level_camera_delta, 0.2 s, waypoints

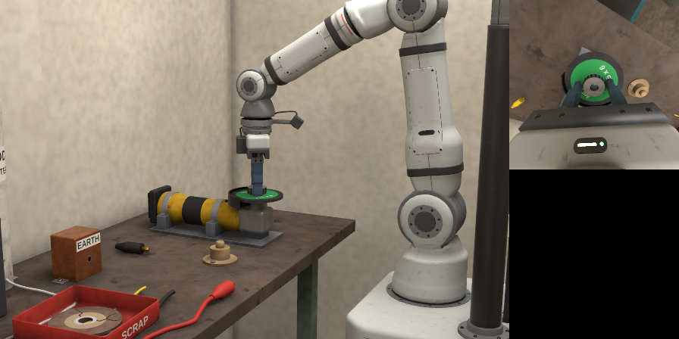R 5 354 1541, 0 100 0, 6 0 -100, 48. Camera 1313, 0 20 98, 100 0 0

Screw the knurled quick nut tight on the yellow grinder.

R500500500500486500505
